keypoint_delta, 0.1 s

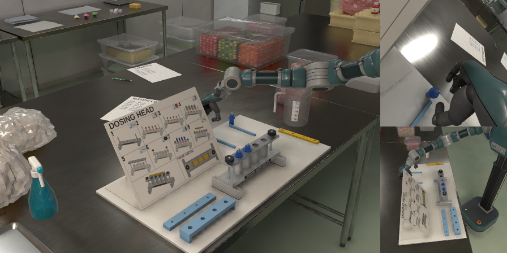R 58 765 1558, 1 100 -2, -89 1 46, 29, tips 16 16 107, 16 77 108, 7 43 74, -10 40 66, -21 39 60. Base. Camera 861, -1 45 89, 100 1 0

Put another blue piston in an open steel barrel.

R492513509503501499495501503t500500500i500500500m500500500r500500500l501500499 B500500500
